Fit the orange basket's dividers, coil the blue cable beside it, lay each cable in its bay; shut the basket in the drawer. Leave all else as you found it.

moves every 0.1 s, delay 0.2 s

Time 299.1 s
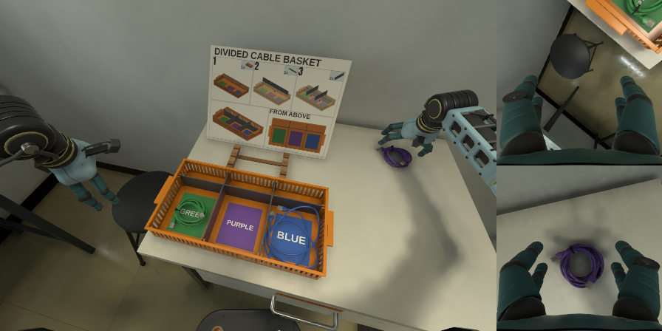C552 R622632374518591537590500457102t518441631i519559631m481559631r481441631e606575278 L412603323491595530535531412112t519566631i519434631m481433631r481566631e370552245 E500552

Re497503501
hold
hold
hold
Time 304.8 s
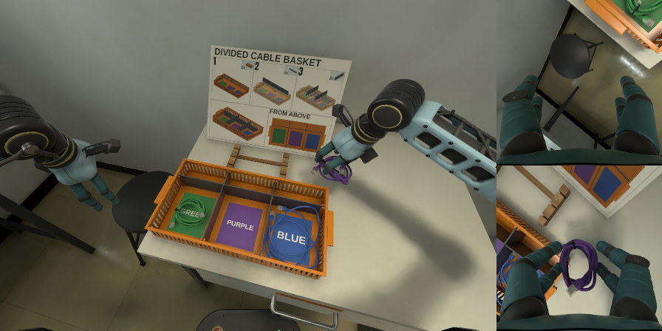C552 R544610337484596524584500555047t519468631i519532631m481531631r481468631e609573274 L412603323491595530535531412112t519566631i519434631m481433631r481566631e370552246 E500552

R439500470502476504500
R439499470502476504500
R439499470502476504500m500494500
R440499470503477504500
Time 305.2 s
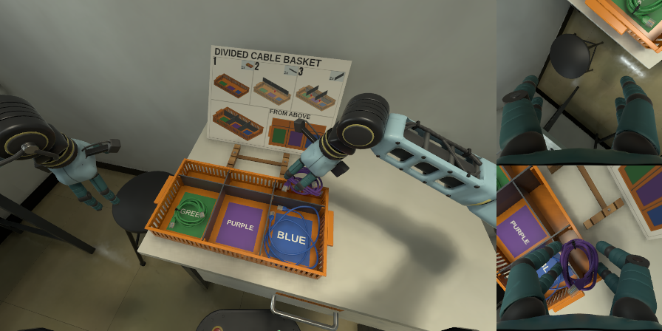C552 R522610326474594520564501577047t519468631i519532631m481532631r481468631e602577280 L412603323491595530535531412112t519566631i519434631m481433631r481566631e370552246 E500552

R440500471503477504500
R440500471502477505500
R447507473502479504500
R457517478502483503500e474510509
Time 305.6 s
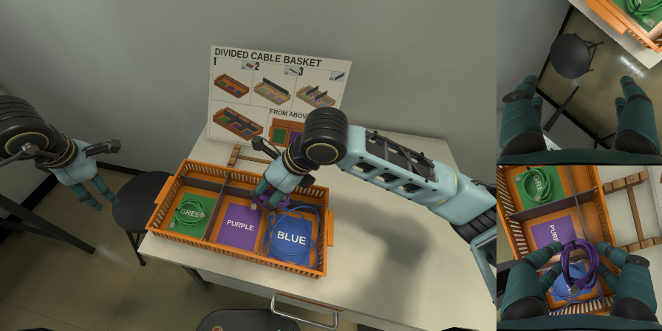C552 R500610316465592515540501592047t519468631i519532631m481533631r481468631e590582288 L412604323491595530535531412112t519566631i519434631m481433631r481566631e370552246 E500552

R472527485501489503500
R486533492501494502500m500492499
R496537497
R501538499
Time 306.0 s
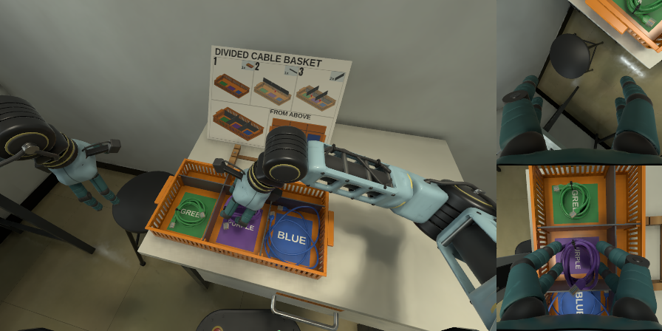C552 R488617310461591510525500597047t519468631i519532631m481533631r481468631e583586289 L412604323491595530535531412112t519566631i519434631m481433631r481566631e371552246 E500552

R502534499
R502527499r500508499
R501516499
R501508499
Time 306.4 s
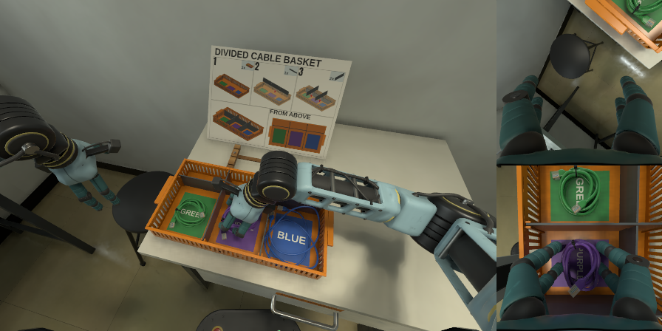C552 R488630310460591510524500597047t519468631i519532631m481532631r481468631e583590286 L412604323491595530535531412112t519566631i519434631m481433631r481566631e371552246 E500552

hold
Rm500492498
hold
hold
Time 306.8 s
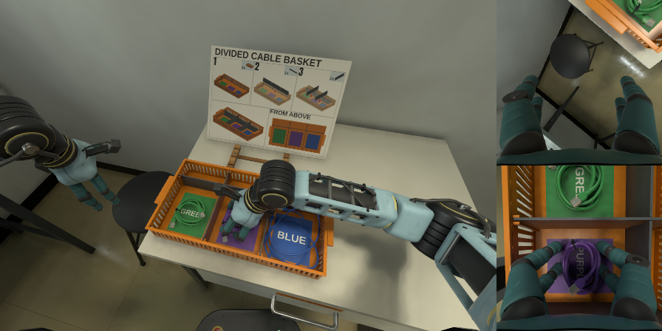C552 R488633310460591510524500597047t519468631i519532631m481532631r481468631e584591285 L412604323491595530535531412112t519566631i519434631m481433631r481566631e371552246 E500552

Rm500493499r500509498
hold
R502499499
Rm500494500
